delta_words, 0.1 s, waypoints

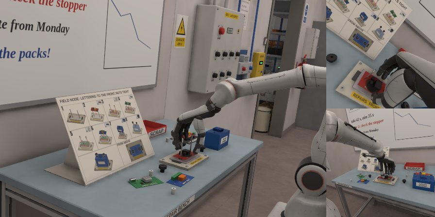R 145 455 1440, 0 100 0, -86 0 52, 55, tips 21 28 177, 34 105 178, 9 104 178, -18 103 173, -38 103 154. Base. Camera 513, 2 21 98, 99 -10 0

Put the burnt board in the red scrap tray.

R left 1 away 1 open 1t500499500r500500500l499503501 B500500500
